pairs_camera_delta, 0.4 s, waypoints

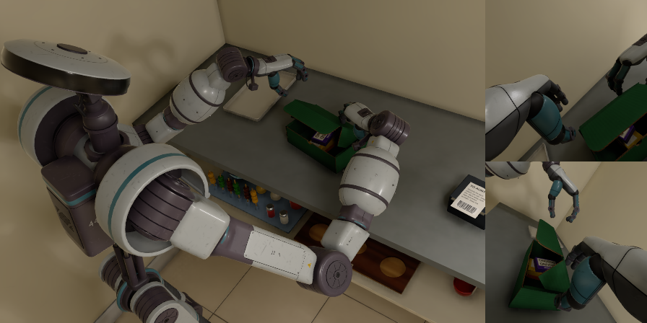R 355 -98 1739, 4 38 93, -38 -85 36, 75, tips 21 11 153, 30 106 154, 6 106 155. L 166 -256 1792, 47 48 75, -74 67 4, 53, tips 21 -23 153, 30 -102 155, 6 -92 154. Base. Camera 2215, -15 -69 -71

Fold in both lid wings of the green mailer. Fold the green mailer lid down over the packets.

R: position x=+2 y=+0 z=+3 rotation rx=-3.4 ry=-2.1 rz=-1.5 grip=-1 thumb thumb_x=+1 thumb_y=+0 thumb_z=+0 index index_x=+0 index_y=-3 index_z=+0 middle middle_x=+0 middle_y=-1 middle_z=+0 | L: position x=+57 y=+65 z=-48 rotation rx=-10.2 ry=-13.3 rz=+9.6 grip=-7 thumb thumb_x=+0 thumb_y=-2 thumb_z=+0 index index_x=+0 index_y=+7 index_z=+0 middle middle_x=+0 middle_y=+1 middle_z=+0 | base forward=+0 left=-1 turn_left=+0.0
